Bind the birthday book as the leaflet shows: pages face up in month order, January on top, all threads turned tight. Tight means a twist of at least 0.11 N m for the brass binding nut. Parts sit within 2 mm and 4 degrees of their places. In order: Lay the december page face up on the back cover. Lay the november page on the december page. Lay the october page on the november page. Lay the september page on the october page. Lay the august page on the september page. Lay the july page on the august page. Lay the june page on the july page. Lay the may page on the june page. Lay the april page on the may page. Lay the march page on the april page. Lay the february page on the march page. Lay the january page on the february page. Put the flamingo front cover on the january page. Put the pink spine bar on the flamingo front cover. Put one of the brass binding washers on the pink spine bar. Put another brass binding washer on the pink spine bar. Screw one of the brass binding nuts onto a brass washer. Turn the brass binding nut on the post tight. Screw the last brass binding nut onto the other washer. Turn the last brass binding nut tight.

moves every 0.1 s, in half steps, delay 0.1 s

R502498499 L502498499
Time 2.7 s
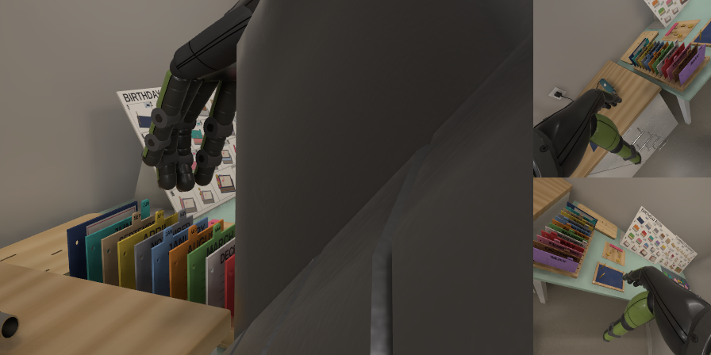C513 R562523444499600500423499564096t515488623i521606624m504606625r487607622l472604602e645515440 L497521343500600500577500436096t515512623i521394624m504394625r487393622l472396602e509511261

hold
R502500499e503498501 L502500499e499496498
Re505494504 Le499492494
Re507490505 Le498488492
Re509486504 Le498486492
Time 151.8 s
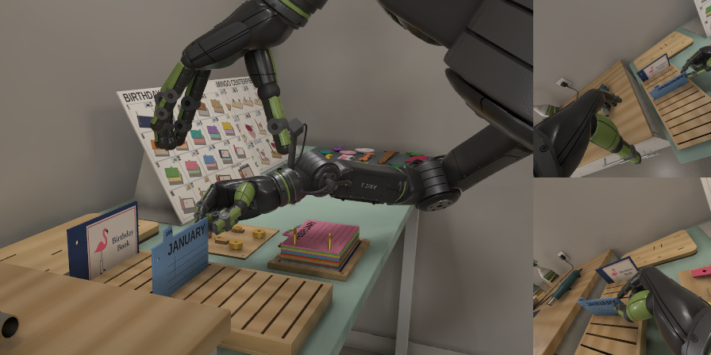C513 R478564453460534415409500542001t515535625i516559626m506543574r490540566l479539560e584565520 L489521391500600500596500471096t515512623i521394624m504394625r487393622l472396602e533498314

Rt500506500i500494500
Rt501505498i501495498
Rt502513495i503486494m500500498r500500498l500500498
Rt503522490i504478489m500500497r500500497l501500497
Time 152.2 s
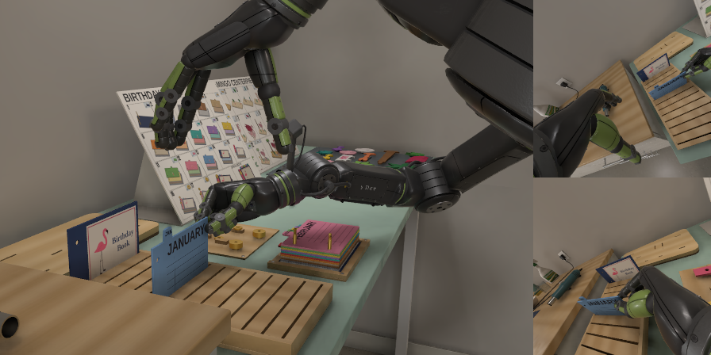C513 R477564452460534415410500543000t515540625i516554626m506543574r490540566l479539560e584565519 L489521391500600500596500471096t515512623i521394624m504394625r487393622l472396602e533498314

R503494501t503525488i505476488m500500497
R503484501i504476488m500500497r500500497l501501497
R502472503t503523489m500500497r500500497
R505462509m500500497l500500498
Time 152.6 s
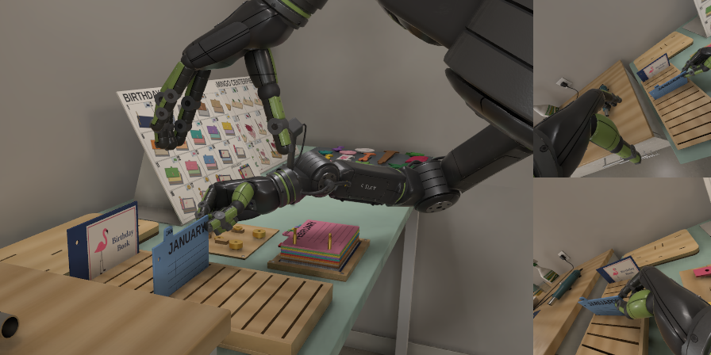C513 R477564452460534415410500543000t515541624i516553625m506543571r490540563l479539557e584565519 L489521391500600500596500471096t515512623i521394624m504394625r487393622l472396602e533498314

R509454520m500500497r500500497l500500498
R518448545
R529448568m500500497r500501497l500501498
R539448590
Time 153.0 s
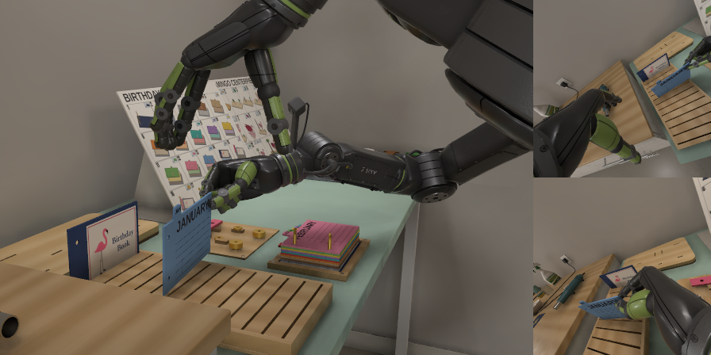C513 R479554457460534415410500543000t514542624i516553625m506544567r491540559l479540554e584560524 L489521391500600500596500471096t515512623i521394624m504394625r487393622l472396602e533498314

R545454603m500500497l500501498
R547462611m500501498r499501499
R547472609497500495500
R545484580491500475500
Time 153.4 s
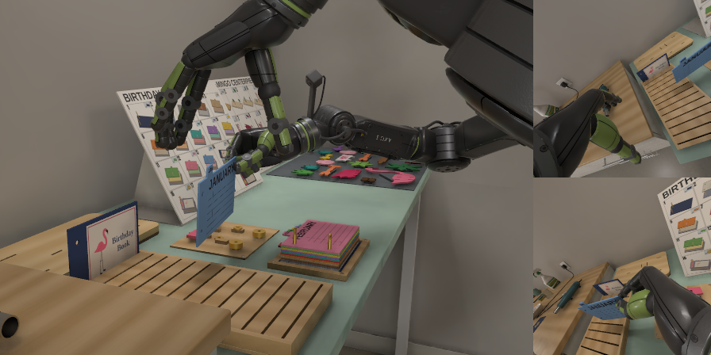C513 R488545479459534415410500543000t514542624i516553625m506544564r490541557l479541551e598547539 L489521391500600500596500471096t515512623i521394624m504394625r487393622l472396602e534498314

R542496550485502458500m500501499r500501499
R538502527483502450500
R534502515483504450500
R533504514483504450500
